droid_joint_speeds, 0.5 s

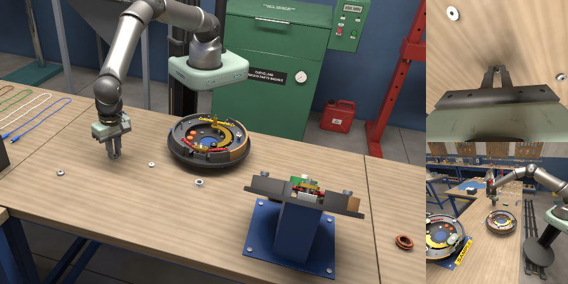R joints 72 62 24 65 -25 58 -57, 375 -575 822, 0 0 -100, 19 -98 0, 16. Torso joints 511. Base. Camera 1275 -892 1507, -65 51 -56, 58 81 7

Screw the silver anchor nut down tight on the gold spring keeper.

[-0.04, -0.29, 0.15, 0.15, -0.01, 0.17, -0.32, 1.00, 0.000, 0.000, 0.000, 0.000]
